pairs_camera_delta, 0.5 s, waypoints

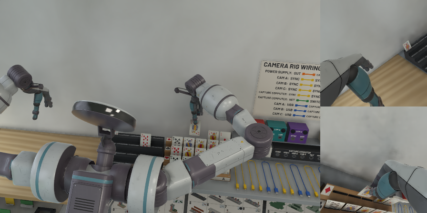R 196 76 1924, -1 97 25, 35 -23 91, 0, tips 21 48 154, 25 64 155, 9 55 87. L -593 19 1772, -4 90 44, -20 42 -89, 119, tips 21 14 152, 30 -130 154, 6 -130 154. Camera 1117, 4 -90 -44

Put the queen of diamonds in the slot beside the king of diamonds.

R: position x=+39 y=+26 z=+10 rotation rx=+0.2 ry=+0.1 rz=-0.2 thumb thumb_x=+1 thumb_y=+6 thumb_z=-1 index index_x=+0 index_y=+1 index_z=+0 middle middle_x=+0 middle_y=+0 middle_z=+0 | L: position x=+0 y=+0 z=+0 rotation rx=+0.0 ry=-0.1 rz=+0.0
